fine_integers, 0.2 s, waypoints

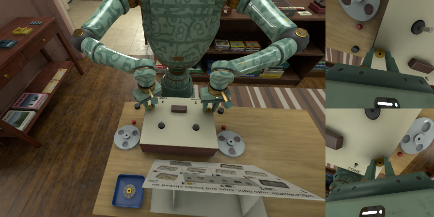R 458 -122 117, 1 0 -100, 65 -76 1, 23. L 455 150 117, 1 0 -100, 14 -99 0, 33. Base. Camera 877 -10 671, -59 -7 -80, -9 100 -3
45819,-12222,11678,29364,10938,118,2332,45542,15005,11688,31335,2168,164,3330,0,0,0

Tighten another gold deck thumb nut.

45771,-12251,11529,31208,3517,91,1733,45588,15005,11639,31230,3397,156,1730,6,9,5
